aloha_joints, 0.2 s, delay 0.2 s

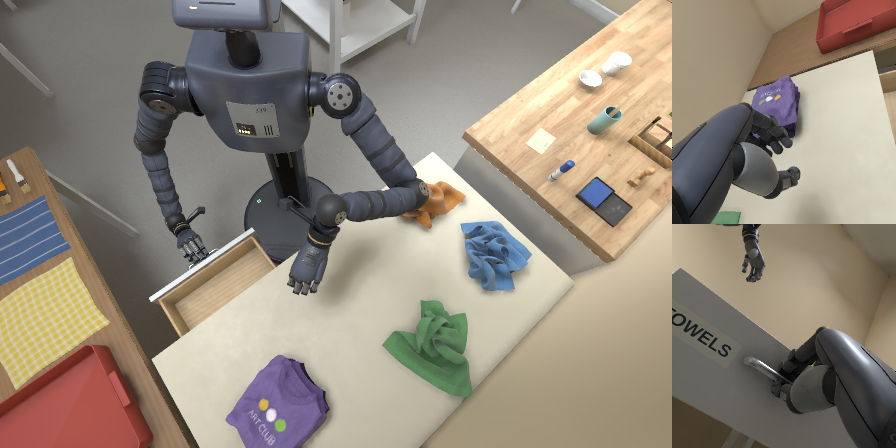R joints -11 37 -31 63 5 73 20, 374 -233 715, 69 63 -34, 23 26 94, 0, tips 15 39 124, 20 51 125, 5 50 124, -13 51 122, -29 51 110. L joints 44 43 -35 127 48 -85 37, 505 140 1022, 10 -13 -99, -93 35 -14, 25, tips 15 -27 124, 21 -67 125, 4 -66 125, -13 -67 122, -28 -69 110. Torso joints 701. Base. Camera 695 225 1839, -38 0 -92, -3 100 2
[0.776, 0.745, -0.614, 2.208, 0.834, -1.481, 0.650, 0.26, 0.015, -0.027, 0.124, 0.021, -0.067, 0.125, 0.004, -0.066, 0.125, -0.013, -0.067, 0.122, -0.028, -0.069, 0.110, -0.185, 0.638, -0.544, 1.108, 0.085, 1.280, 0.350, 0.00, 0.015, 0.039, 0.124, 0.020, 0.051, 0.125, 0.005, 0.050, 0.124, -0.013, 0.051, 0.122, -0.029, 0.051, 0.110, 0.701, 0.000, 0.000, 0.000]

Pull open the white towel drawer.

[0.777, 0.743, -0.615, 2.211, 0.832, -1.484, 0.653, 0.26, 0.015, -0.026, 0.124, 0.021, -0.067, 0.125, 0.004, -0.066, 0.125, -0.013, -0.067, 0.122, -0.028, -0.069, 0.110, -0.213, 0.656, -0.535, 1.111, 0.097, 1.306, 0.355, 0.00, 0.020, 0.072, 0.106, 0.019, 0.031, 0.116, 0.005, 0.046, 0.121, -0.012, 0.046, 0.120, -0.027, 0.047, 0.108, 0.701, 0.000, 0.000, 0.000]
